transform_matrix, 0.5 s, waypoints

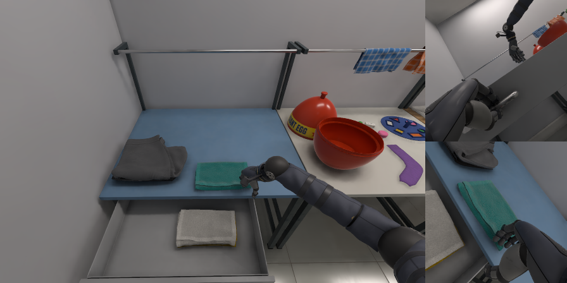R 554 -147 840, -13 -6 -99, 89 43 -14, 48, tips 15 15 124, 21 78 125, 4 78 125, -13 79 122, -27 81 110. L 227 98 690, 82 -19 -53, -52 13 -85, 0, tips 16 -43 123, 21 -58 125, 5 -51 125, -12 -51 122, -27 -55 109. Base. Head 0 42. Camera 136 0 1479, 74 0 -67, 0 -100 0
right matrix: -0.438 0.890 -0.130 0.554 0.899 0.434 -0.060 -0.147 0.003 -0.143 -0.990 0.840; gripper: 0.048; thumb: 0.015 0.015 0.124; index: 0.021 0.078 0.125; middle: 0.004 0.078 0.125; ring: -0.013 0.079 0.122; little: -0.027 0.081 0.110
left matrix: -0.226 -0.519 0.824 0.227 -0.974 0.126 -0.188 0.098 -0.007 -0.845 -0.534 0.690; gripper: 0.000; thumb: 0.016 -0.043 0.123; index: 0.021 -0.058 0.125; middle: 0.005 -0.051 0.125; ring: -0.012 -0.051 0.122; little: -0.027 -0.055 0.109
base: 0.000 0.000 0.000
head: 0.000 0.734

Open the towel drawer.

right matrix: -0.438 0.890 -0.128 0.553 0.899 0.434 -0.060 -0.147 0.003 -0.141 -0.990 0.841; gripper: 0.047
left matrix: -0.227 -0.519 0.824 0.199 -0.974 0.124 -0.190 0.098 -0.004 -0.846 -0.533 0.692; thumb: 0.017 -0.068 0.110; index: 0.020 -0.038 0.116; middle: 0.005 -0.042 0.120; ring: -0.012 -0.052 0.122; little: -0.026 -0.051 0.108
